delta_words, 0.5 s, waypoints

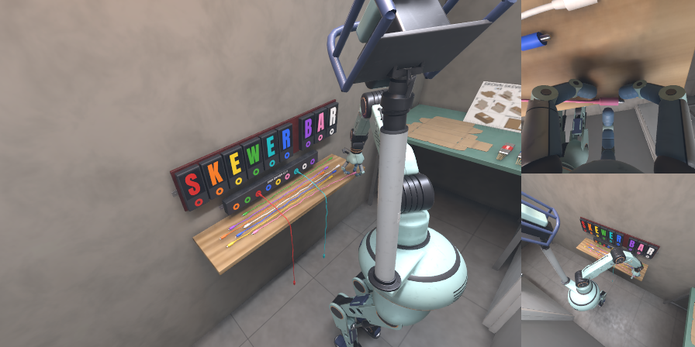R 458 861 1178, 0 100 0, 100 0 -6, 35, tips 0 -26 133, 22 13 132, -22 13 132. Base. Camera 1661, -6 56 83, 99 10 0

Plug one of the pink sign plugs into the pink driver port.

R left 1 up 19 near 2 tipaway 2 cw 2 tipleft 1t500500500i500501501m499500500
